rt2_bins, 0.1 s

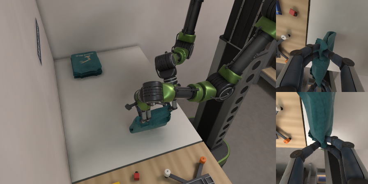R 446 89 1009, -1 0 -100, -5 -100 0, 2, tips 0 -9 143, 12 12 145, -12 8 144. L 594 82 1010, 0 0 -100, -5 -100 0, 4, tips 0 10 143, 12 -12 145, -12 -11 145. Base. Camera 951 625 1791, -38 -62 -69, -86 50 2

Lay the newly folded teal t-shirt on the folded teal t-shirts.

0 128 128 128 128 128 128 255 128 128 128 128 128 128 128 128 128 128 128 128 128 128 128 255 128 128 128 128 128 128 128 128 128 128 128 128
